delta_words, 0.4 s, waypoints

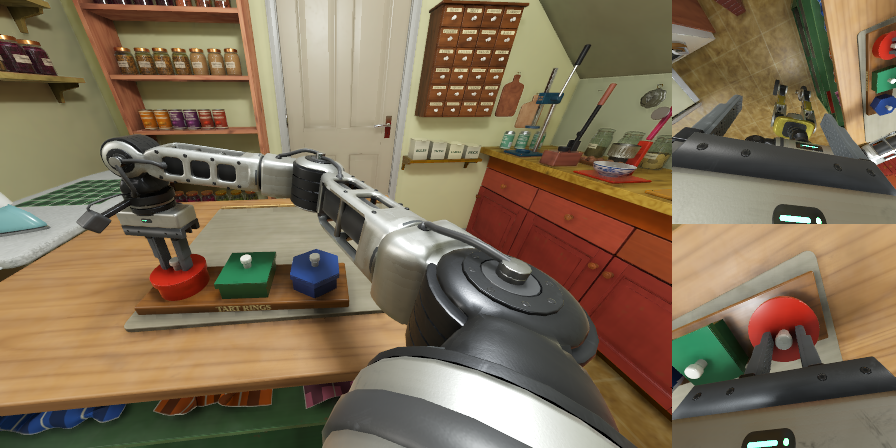R -321 291 353, -2 100 -4, -100 -1 10, 32. L -367 -72 -70, 0 100 0, 51 0 86, 110. Base. Head -59 30. Camera 384, 0 49 87, 100 0 0

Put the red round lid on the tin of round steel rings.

R right 1 up 23 near 1 tipaway 0 L right 0 B500500500 E500500
